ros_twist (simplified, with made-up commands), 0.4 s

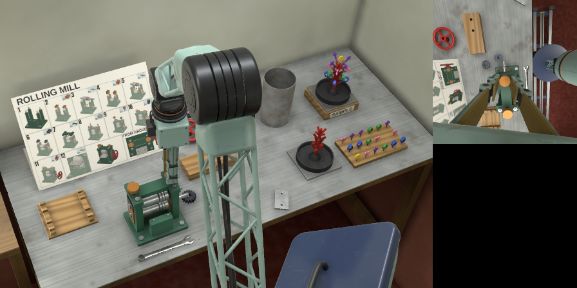R -79 -595 197, 0 0 -100, 25 97 0, 32. Base. Camera 411 469 1611, -34 -58 -74, -88 47 4

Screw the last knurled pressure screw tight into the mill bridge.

twist: {linear: {x: -0.001, y: -0.001, z: -0.001}, angular: {x: -0.01, y: -0.01, z: -1.55}}
gripper: {position: 0.022}
cmd_vel: {linear: {x: 0.000, y: 0.000}, angular: {z: 0.000}}
